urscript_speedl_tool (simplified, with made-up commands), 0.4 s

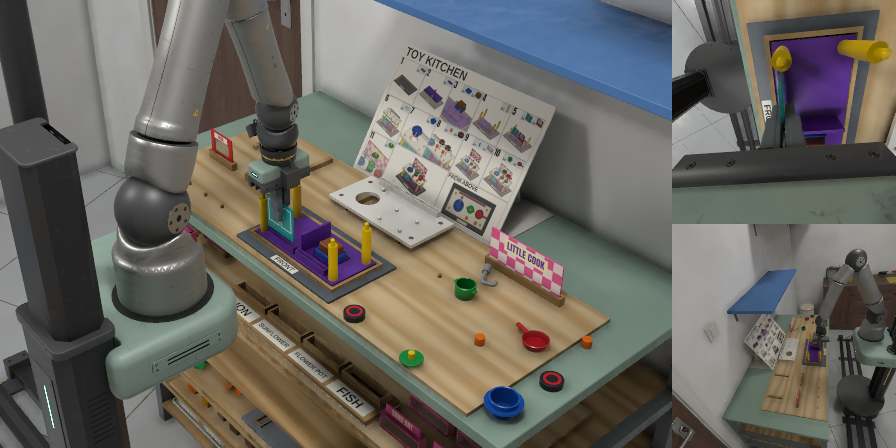R -109 998 1561, -1 100 0, 76 0 65, 3. Base. Camera 1094, 0 55 84, 100 0 0

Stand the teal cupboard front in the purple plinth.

speedl(in_tool([-0.004, -0.001, 0.013, 0.00, 0.00, 0.00]), a=5)
rq_move(255)
set_base([0.000, 0.000, 0.000])
